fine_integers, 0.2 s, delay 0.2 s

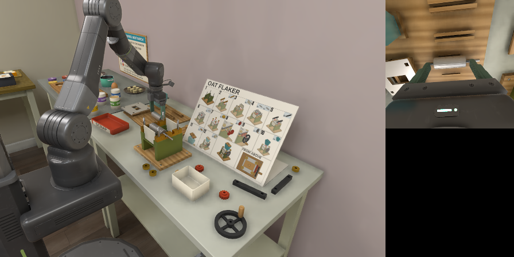R 545 214 906, 0 0 -100, -4 -100 0, 98. Base. Camera -84 -776 1431, 59 66 -47, 76 -66 2
54498,21416,90626,-31408,707,-13,9771,0,0,0

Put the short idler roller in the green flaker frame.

54425,21402,90284,-31404,714,-18,5771,-8,14,0
